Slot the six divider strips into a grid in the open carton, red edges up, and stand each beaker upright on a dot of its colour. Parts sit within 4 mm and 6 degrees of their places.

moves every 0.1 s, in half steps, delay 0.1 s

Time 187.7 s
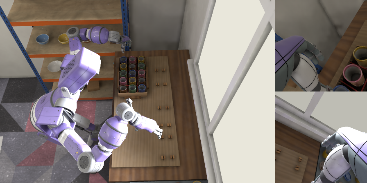C555 R504784388500600500599500485096t515488623i521606624m504606625r487607622e437777346 L465828579501600500449500414062t515492624i524415625m506415625r490459564e380792573

L430464534
L446470529
L464480519
L482490510
hold
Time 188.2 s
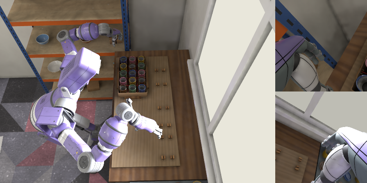C555 R504784388500600500599500485096t515488623i521606624m504606625r487607622e437777346 L450821586501600500449500414062t515492624i524415625m506415625r490460566e365794568

hold
hold
hold
hold
hold
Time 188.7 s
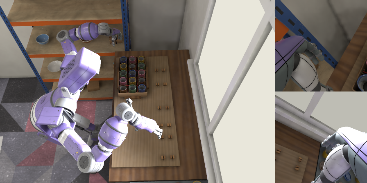C555 R504784388500600500599500485096t515488623i521606624m504606625r487607622e437777346 L450820587500600500449500414062t515492624i524415625m506415625r490460566e365794568

hold
hold
hold
hold
hold
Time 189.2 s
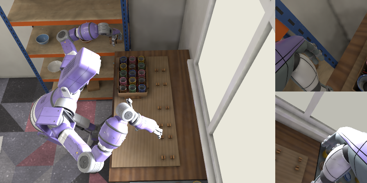C555 R504784388500600500599500485096t515488623i521606624m504606625r487607622e437777346 L450820587500600500449500414062t515492624i524415625m506415625r490460566e365794568

done
